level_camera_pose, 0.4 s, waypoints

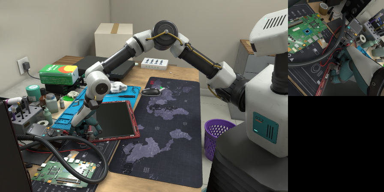R -194 554 674, 27 96 -4, -96 26 -11, 28, tips 17 17 107, 16 77 107, 6 43 69, -10 40 62, -21 40 56. Camera 560, 1 47 88, 100 -3 0
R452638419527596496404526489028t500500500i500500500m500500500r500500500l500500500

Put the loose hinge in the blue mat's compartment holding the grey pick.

R452638419531595497405530488013t500505499i501496500m500500497r500501498l500501498
